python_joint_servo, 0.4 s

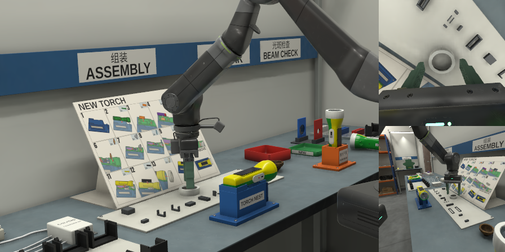R joints -39 55 76 0 48 -27, 537 306 843, 0 0 -100, -91 41 0, 68. Torso joints 478. Base. Camera -784 1014 1240, 87 -47 -16, -48 -88 -4
arm.servo_j([-0.684, 0.967, 1.329, 0.003, 0.846, -0.470])
arm.gripper.move(0.068)
torso.move(0.478)
base.move(0.000, 0.000, 0.000)

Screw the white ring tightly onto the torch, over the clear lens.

arm.servo_j([-0.685, 0.987, 1.329, 0.003, 0.827, -0.470])
